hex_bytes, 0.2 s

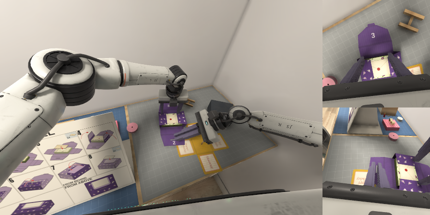R 76 467 234, -76 65 -1, -5 -5 100, 8. L 50 469 391, -2 98 18, 100 1 2, 80. Base. Camera 1365, 0 74 67, 100 0 0

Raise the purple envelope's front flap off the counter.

7E37AC8E38287DB7F1A847FB8088087EB79780560F800800800
